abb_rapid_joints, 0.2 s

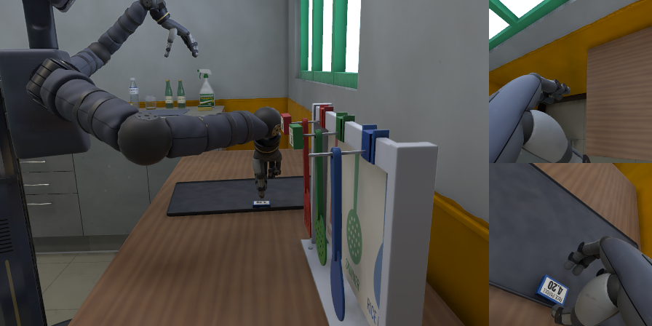R joints 50 65 -53 90 -79 63 131, 529 -333 58, 0 0 -100, 47 88 0, 50, tips 15 14 124, 24 79 125, 6 79 125, -10 40 66, -21 39 60. L joints 120 57 -77 94 87 -97 37, 527 308 438, 0 0 -100, -100 0 0, 96, tips 15 12 123, 21 -106 124, 4 -106 125, -13 -107 122, -28 -104 102. Torso joints 647. Base. Camera 59 -1209 377, 42 87 -24, 90 -44 -3
T_ROB_R: MoveAbsJ [50.3,65.4,-53.1,90.3,-78.8,63.4,131.4], vmax, fine, tool0;
T_ROB_R: g_MoveTo 50.0;
T_ROB_R: Set_thumb [15.2,14.3,124.1];
T_ROB_R: Set_index [23.7,79.2,125.2];
T_ROB_R: Set_middle [6.3,79.4,125.4];
T_ROB_R: Set_ring [-9.7,40.1,66.3];
T_ROB_R: Set_little [-20.9,38.8,59.8];
T_ROB_L: MoveAbsJ [119.8,56.9,-77.2,94.4,86.6,-97.0,36.8], vmax, fine, tool0;
T_ROB_L: g_MoveTo 96.0;
T_ROB_L: Set_thumb [15.1,12.0,123.1];
T_ROB_L: Set_index [21.1,-105.7,124.2];
T_ROB_L: Set_middle [4.0,-106.2,125.3];
T_ROB_L: Set_ring [-12.5,-106.9,121.5];
T_ROB_L: Set_little [-28.1,-104.4,102.2];
Set_torso [646.7];
Set_base [0.0,0.0,0.0];

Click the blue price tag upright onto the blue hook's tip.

T_ROB_R: MoveAbsJ [49.7,64.9,-53.3,89.5,-78.7,63.1,130.2], vmax, fine, tool0;
T_ROB_R: g_MoveTo 42.1;
T_ROB_R: Set_thumb [15.2,20.3,124.1];
T_ROB_R: Set_index [23.7,76.3,125.2];
T_ROB_R: Set_middle [6.3,76.4,124.4];
T_ROB_R: Set_ring [-9.8,40.2,65.7];
T_ROB_R: Set_little [-20.9,38.8,58.8];
Set_base [-0.1,0.0,0.0];
